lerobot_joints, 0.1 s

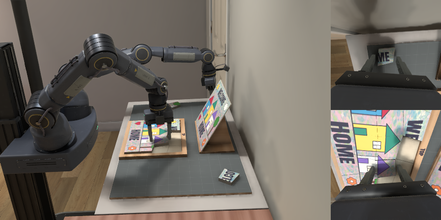R joints 0 47 24 99 -47 53 -47, 466 -82 42, 0 0 -100, 99 16 0, 64. L joints 7 75 -5 18 -12 75 -16, 728 302 48, 15 -2 -99, -16 -99 0, 60. Torso joints 507. Base. Camera 535 -1330 697, -3 92 -39, 100 1 -6
{"right_j1.pos": 0.3, "right_j2.pos": 47.5, "right_j3.pos": 23.6, "right_j4.pos": 99.3, "right_j5.pos": -47.5, "right_j6.pos": 53.3, "right_j7.pos": -46.8, "right_grip.pos": 59, "left_j1.pos": 7.0, "left_j2.pos": 75.4, "left_j3.pos": -5.5, "left_j4.pos": 18.1, "left_j5.pos": -12.4, "left_j6.pos": 75.4, "left_j7.pos": -16.4, "left_grip.pos": 55, "t1.pos": 507.0, "forward.pos": 0.0, "left.pos": 0.0, "turn_left.pos": 0.0}

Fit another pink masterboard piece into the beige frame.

{"right_j1.pos": 0.3, "right_j2.pos": 47.4, "right_j3.pos": 23.6, "right_j4.pos": 99.3, "right_j5.pos": -47.5, "right_j6.pos": 53.3, "right_j7.pos": -46.8, "right_grip.pos": 65, "left_j1.pos": 7.0, "left_j2.pos": 75.4, "left_j3.pos": -5.5, "left_j4.pos": 18.1, "left_j5.pos": -12.4, "left_j6.pos": 75.4, "left_j7.pos": -16.4, "left_grip.pos": 55, "t1.pos": 507.0, "forward.pos": 0.1, "left.pos": 0.0, "turn_left.pos": 0.0}
